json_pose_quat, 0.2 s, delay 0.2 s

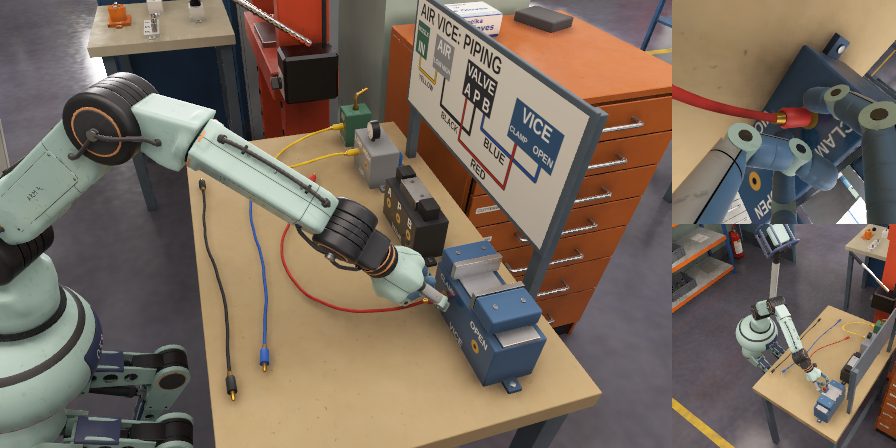R 660 -261 52, 62 1 -79, 79 1 62, 36, tips 0 28 102, 22 13 147, -22 12 146. Base. Camera 342 -771 711, 22 73 -64, 96 -28 1
{"arm": {"position": [0.660, -0.261, 0.052], "rotation": [0.229, 0.663, 0.673, 0.233], "gripper": 0.036, "thumb": [0.000, 0.028, 0.102], "index": [0.022, 0.013, 0.147], "middle": [-0.022, 0.012, 0.146]}, "base": [0.000, 0.000, 0.000]}

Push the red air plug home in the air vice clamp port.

{"arm": {"position": [0.649, -0.261, 0.050], "gripper": 0.035, "index": [0.021, 0.012, 0.146], "middle": [-0.021, 0.012, 0.146]}}
